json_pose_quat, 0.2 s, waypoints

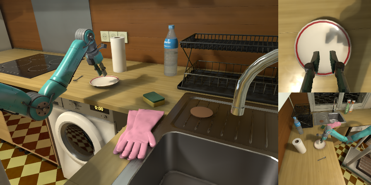R 859 489 74, 28 26 -92, 70 -72 1, 24. Camera 773 -626 437, 23 88 -41, 96 -28 -4
{"arm": {"position": [0.859, 0.489, 0.074], "rotation": [0.069, -0.909, -0.369, -0.182], "gripper": 0.024}}

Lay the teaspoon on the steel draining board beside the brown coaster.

{"arm": {"position": [0.821, 0.525, 0.071], "rotation": [0.076, -0.896, -0.401, -0.173]}}
